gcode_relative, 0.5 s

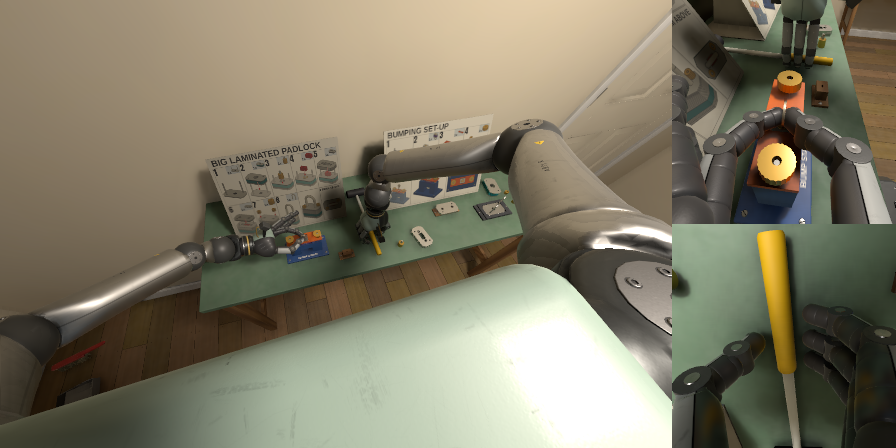R 465 -262 870, -4 -7 -100, 6 100 -7, 31, tips 0 -25 145, 23 24 146, 0 24 147, -23 24 147. L 482 -5 952, 6 -95 -31, -100 -6 -3, 0, tips 0 7 144, 23 -82 144, 0 -6 146, -23 -87 142. Base. Head -16 58. Camera 121 -20 1599, 50 -15 -85, -28 -96 0

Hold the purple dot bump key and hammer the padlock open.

T1 G91 G1 X0.3 Y0.2 Z10.9 A0.0 B0.0 C0.0 S32.1
